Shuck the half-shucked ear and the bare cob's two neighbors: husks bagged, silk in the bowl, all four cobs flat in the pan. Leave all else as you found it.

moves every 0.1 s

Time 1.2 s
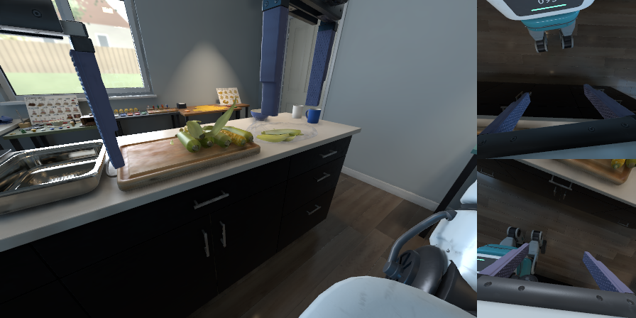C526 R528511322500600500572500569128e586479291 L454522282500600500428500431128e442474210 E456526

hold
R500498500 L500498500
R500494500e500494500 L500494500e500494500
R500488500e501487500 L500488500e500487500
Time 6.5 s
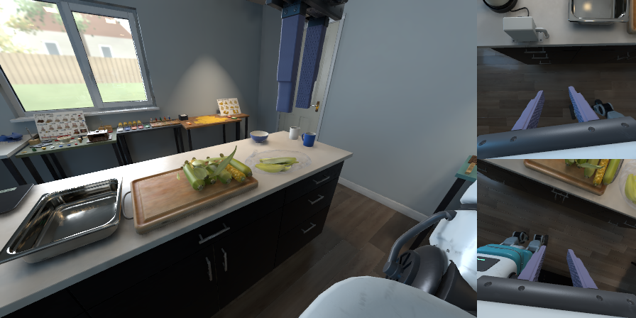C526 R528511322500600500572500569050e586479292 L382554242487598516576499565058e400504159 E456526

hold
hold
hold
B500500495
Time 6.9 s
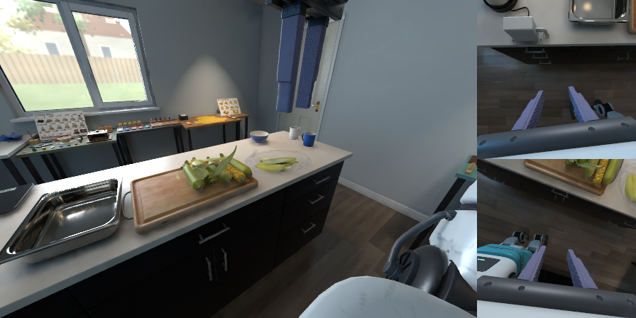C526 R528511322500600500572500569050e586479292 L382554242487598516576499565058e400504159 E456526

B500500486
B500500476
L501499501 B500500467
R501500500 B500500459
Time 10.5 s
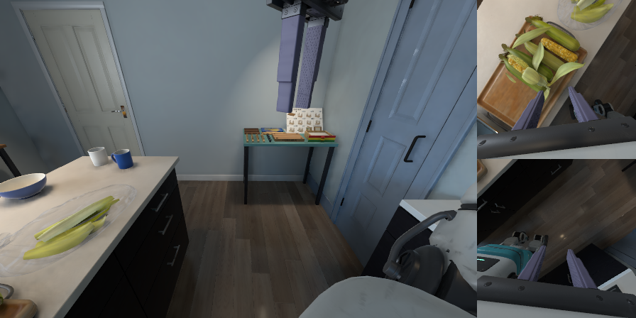C526 R528511322500600500572500569050e589479289 L382554243487598516576499565058e402504156 E456526

B569500500
B568500500
B566500500
B564500500
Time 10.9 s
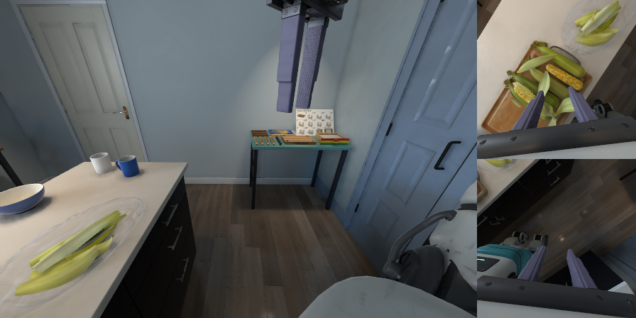C526 R528511322500600500572500569050e589479289 L382554242487598516576499565058e402504156 E456526

B560500501
B555500501
B549500500
B543500500
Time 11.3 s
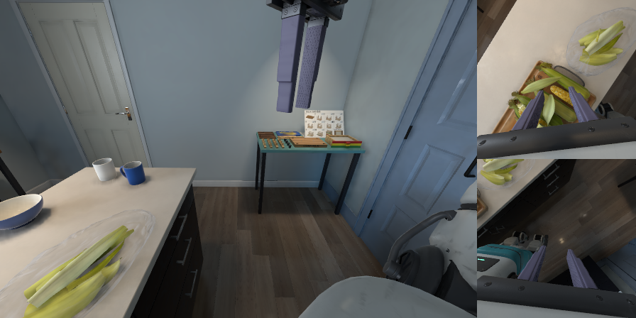C526 R528511322500600500572500569050e588479290 L382554242487598516576499565058e402504157 E456526

B536500500
B528500500
B519500500
B511500500
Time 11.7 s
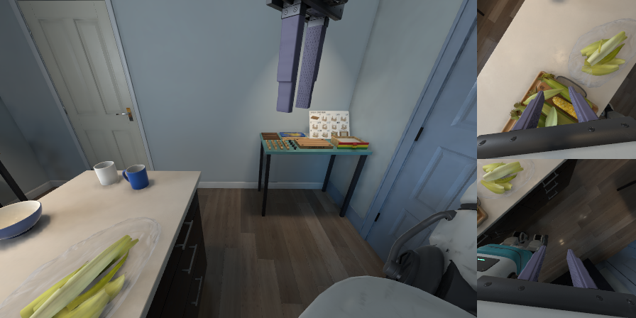C526 R528511322500600499572500569050e587479291 L382554242487598516576499565058e400504158 E456526

B504500501
B500500508
B499500518
B500500530
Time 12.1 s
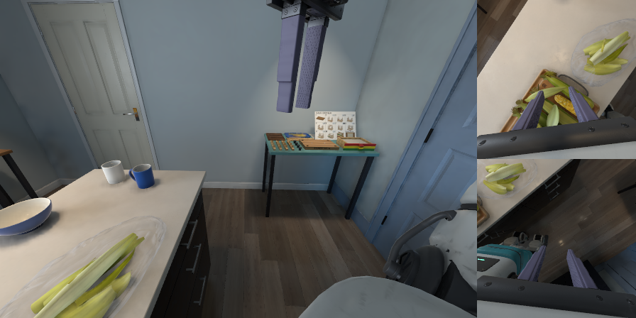C526 R528511322500600500572500569050e587479291 L382554243487598516576500565058e399504160 E456526

R498500500 L499500499 B500500540
B500500549
L500500499 B501500556
B501500563
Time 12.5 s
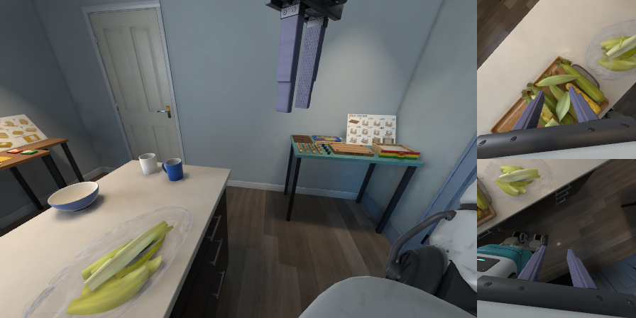C526 R528511322500600500572500569050e588479290 L382554242487598516576499565058e398504161 E456526

B500500569
R499500500 L500500499 B500500574
B500500577
B500500578
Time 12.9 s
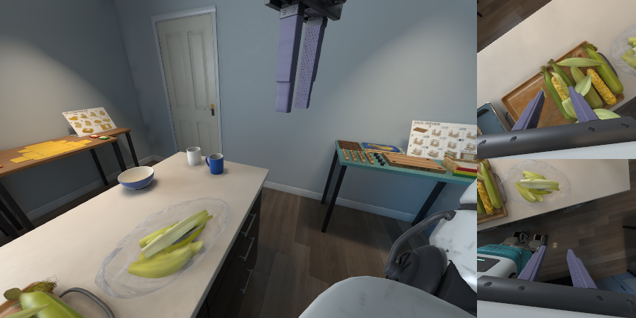C526 R527511322500600500572500569050e588479290 L382554242487598516576499565058e398504162 E456526

B500500577
L500500500 B500500575
B500500572
B500500567
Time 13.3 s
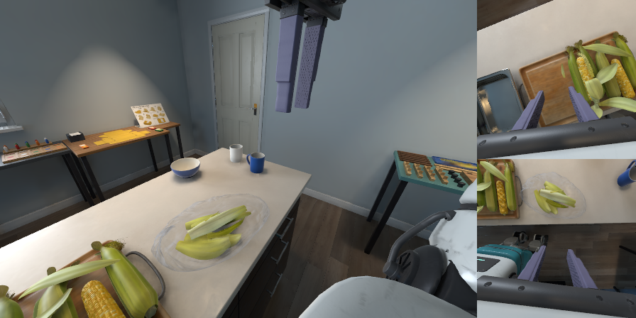C526 R527511322500600500572500569050e588479290 L382554242487598516576499565058e398504161 E456526

B500500560
R501500500 B500500553
B500500544
L501500501 B500500535
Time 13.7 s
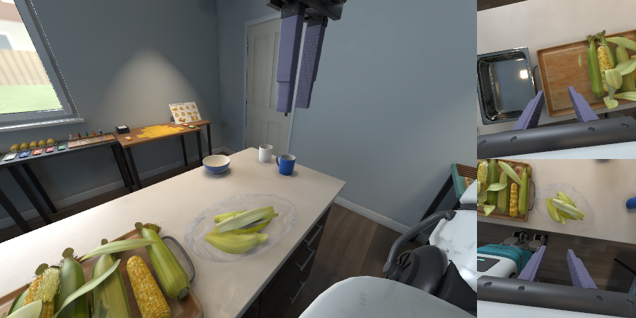C526 R528511322500600500572500569050e587479291 L382554242487598516576499565058e399504160 E456526

B500500525
B500500514
R501500500 L500500501
hold
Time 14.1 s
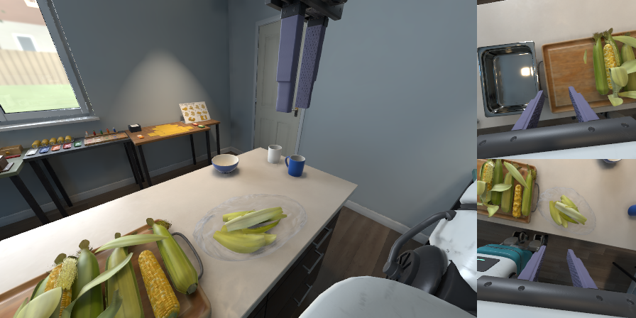C526 R528511322500600500572500569050e586479292 L382554242487598516576499565058e400504158 E456526

hold
hold
R500500500
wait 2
E505503
E526512
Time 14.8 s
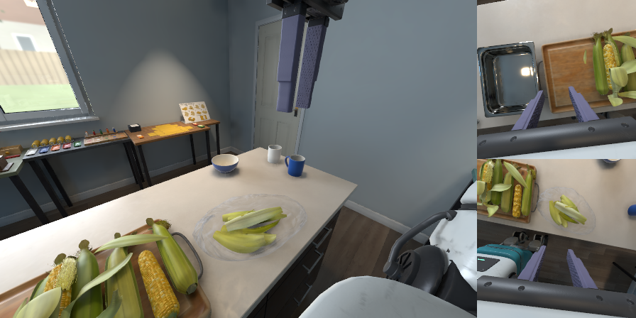C527 R528511322500600500573500569050e587479291 L382554243487598516576499565058e399504159 E457526

E557527
E587541
E601547
E594544
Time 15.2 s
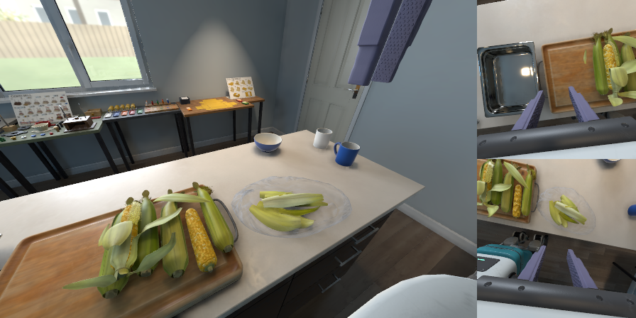C535 R557507311500600500590500543050e603475264 L393551281493598519592499538058e384500195 E474535

E568532
hold
hold
hold
